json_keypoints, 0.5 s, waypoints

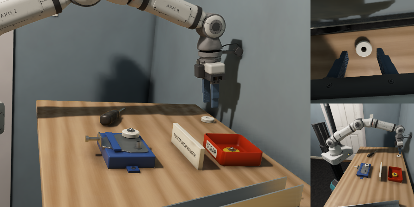R 740 333 64, 13 6 -99, 40 -92 0, 54. Base. Camera 718 -920 344, -11 96 -24, 99 14 10
{"arm": {"points": [724.4, 326.0, 182.8, 725.6, 366.8, 64.1, 754.9, 299.1, 64.0]}, "base": [0.0, 0.0, 0.000]}

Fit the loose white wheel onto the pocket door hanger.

{"arm": {"points": [723.3, 321.5, 134.5, 724.7, 362.9, 15.9, 754.0, 295.2, 15.6]}, "base": [0.1, 0.0, 0.000]}
